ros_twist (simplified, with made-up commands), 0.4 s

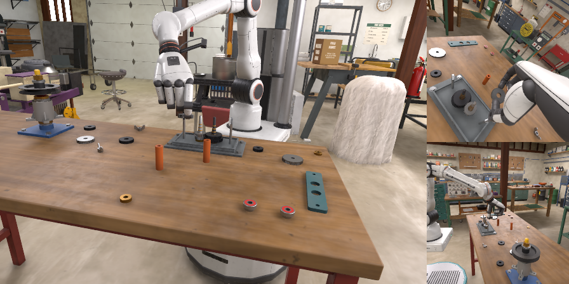R 581 1 108, -6 11 -99, 79 62 2, 21, tips 24 37 155, 24 96 156, 9 64 89, -15 61 80, -31 60 72. Base. Camera 1264 430 334, -84 -41 -35, -46 89 5

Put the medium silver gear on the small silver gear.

twist: {linear: {x: -0.146, y: 0.028, z: -0.005}, angular: {x: -0.02, y: 0.00, z: 0.25}}
gripper: {position: 0.006}
thumb: {thumb_x: 0.000, thumb_y: 0.000, thumb_z: 0.000}
index: {index_x: 0.000, index_y: 0.000, index_z: 0.000}
middle: {middle_x: 0.000, middle_y: 0.000, middle_z: 0.000}
ring: {ring_x: 0.000, ring_y: 0.000, ring_z: 0.000}
little: {little_x: 0.000, little_y: 0.000, little_z: 0.000}
cmd_vel: {linear: {x: 0.000, y: 0.000}, angular: {z: 0.000}}
